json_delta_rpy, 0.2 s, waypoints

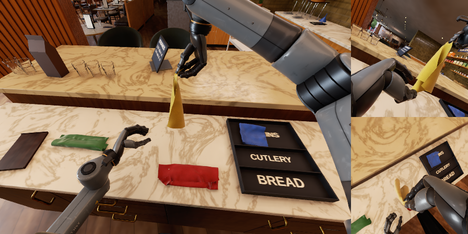R 607 38 393, -26 66 -71, 24 -66 -71, 0, tips 15 42 124, 24 50 125, 6 47 125, -13 48 121. L 466 163 176, 46 -84 -29, -88 -41 -22, 26, tips 17 -25 124, 25 -68 125, 6 -68 125, -14 -68 121. Base. Head 6 46. Camera 131 8 644, 69 7 -72, 10 -100 0

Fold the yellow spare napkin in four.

{"right": {"position": {"x": -0.5, "y": -8.1, "z": 0.8}, "rotation": {"roll": 0.0, "pitch": 0.0, "yaw": 2.5}, "thumb": {"thumb_x": 5.2, "thumb_y": 30.5, "thumb_z": -14.8}, "index": {"index_x": -1.9, "index_y": -18.7, "index_z": -8.6}, "middle": {"middle_x": 0.0, "middle_y": -8.4, "middle_z": -4.5}, "ring": {"ring_x": 0.5, "ring_y": 0.0, "ring_z": 0.0}}, "left": {"position": {"x": 7.0, "y": -6.7, "z": 0.3}, "rotation": {"roll": -2.1, "pitch": 0.2, "yaw": -3.5}, "thumb": {"thumb_x": 0.1, "thumb_y": 0.3, "thumb_z": 0.1}, "index": {"index_x": 0.2, "index_y": 0.1, "index_z": 0.0}, "ring": {"ring_x": -0.2, "ring_y": 0.1, "ring_z": 0.0}}}
